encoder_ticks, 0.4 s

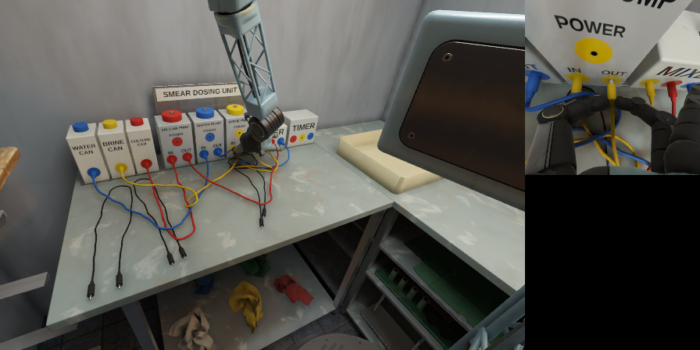R joints -12 83 -25 99 4 -35 117, 784 -185 847, 61 -30 -73, -31 -94 13, 7, tips 0 -17 159, 30 125 156, 0 13 161, -30 126 155. Torso joints 802. Camera 119 391 1332, 59 -58 -56, -67 -74 7
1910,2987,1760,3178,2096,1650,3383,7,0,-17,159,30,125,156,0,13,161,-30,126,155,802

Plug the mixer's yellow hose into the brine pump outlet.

1913,2989,1760,3166,2095,1659,3381,0,0,-4,151,30,126,155,0,-7,149,-30,126,155,802
